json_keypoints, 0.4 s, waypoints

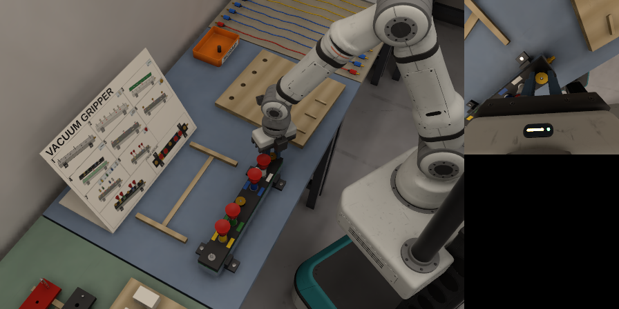R 365 267 81, 0 0 -100, -10 -100 0, 24. Base. Camera -238 788 1177, 49 -32 -81, -54 -84 0
{"arm": {"points": [364.9, 267.3, 200.5, 366.9, 289.0, 80.5, 362.7, 245.2, 80.6]}, "base": [0.0, 0.0, 0.000]}

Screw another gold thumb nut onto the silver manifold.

{"arm": {"points": [363.7, 267.0, 199.4, 372.0, 272.2, 79.4, 355.0, 261.6, 79.4]}}
